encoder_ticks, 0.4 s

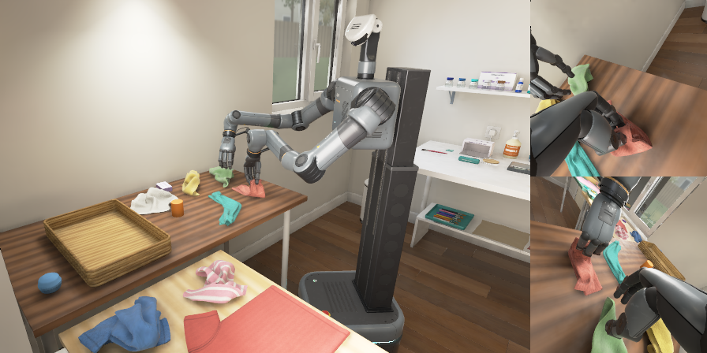R joints 28 46 -18 83 84 -80 -62, 584 -282 841, 0 1 -100, 22 98 1, 40, tips 17 18 124, 26 76 124, 6 75 125, -15 75 121. L joints 43 9 -61 89 41 -79 4, 458 -131 811, -12 29 -95, -33 89 31, 2, tips 15 -37 123, 24 -55 124, 6 -56 124, -13 -51 121. Torso joints 661. Base. Camera 510 1284 1378, -6 -93 -36, -100 6 2
2365,2566,1840,2988,3002,1136,1339,40,17,18,124,26,76,124,6,75,125,-15,75,121,2537,2150,1354,3062,2515,1147,2095,2,15,-37,123,24,-55,124,6,-56,124,-13,-51,121,661,0,0,2048

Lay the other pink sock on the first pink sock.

2365,2566,1841,2987,3003,1136,1338,40,17,18,124,26,76,124,6,75,125,-15,76,121,2580,2084,1354,2950,2509,1114,2167,0,19,-55,116,23,-45,121,6,-52,122,-13,-51,121,661,0,0,2048
